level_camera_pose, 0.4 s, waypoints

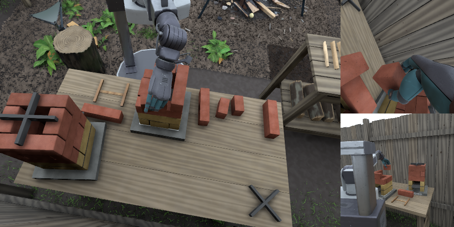R -30 645 362, -42 91 -5, 11 0 -99, 45, tips 15 16 122, 21 76 123, 4 76 123, -13 76 119, -28 100 99. Base. Camera 990, 4 90 44, 100 -4 0
R492661341458591495511500401045t500500500i500500500m500500500r500500500l500500500 B500500500

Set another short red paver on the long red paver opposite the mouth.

R497665351458591506486501401030t499525493i499487498m500491498r501497500l500499501
